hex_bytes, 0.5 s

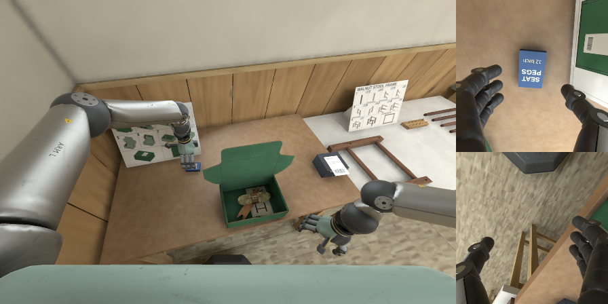R 336 665 122, 0 100 -1, -71 1 71, 109, tips 0 -65 145, 23 62 146, 0 62 147, -23 63 147. L -196 684 495, 0 100 0, -4 0 100, 83, tips 0 51 145, 23 -49 147, 0 -49 147, -23 -49 146. Base. Head 0 52. Camera 1549, 0 79 62, 100 0 0

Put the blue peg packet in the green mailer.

7FC7FF80280080080021E8008008008008008008008008008008008007C87ED84880080082B55A800800800800800800800800800800800800800800800800800
